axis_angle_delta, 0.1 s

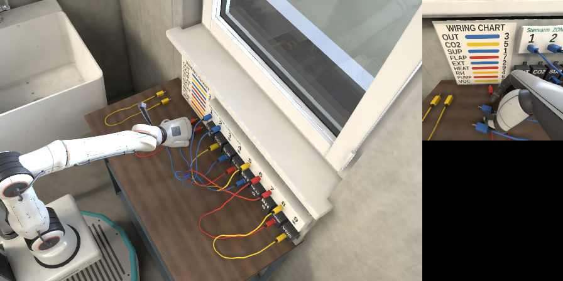R 652 127 35, 18 54 -82, 95 -32 0, 17, tips 21 39 176, 22 94 178, 9 61 105, -14 57 94, -30 55 85. Base. Camera 226 -631 1248, 35 43 -83, 83 -56 7

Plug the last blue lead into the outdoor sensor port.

position: 0.3 0.5 -1.2; rotation: 0.48 -0.53 0.70 0.5; gripper: 1.3; thumb: 0.0 0.3 0.0; index: 0.0 -0.4 0.0; middle: 0.0 0.0 0.0; ring: 0.0 0.0 0.0; little: 0.0 0.0 0.0
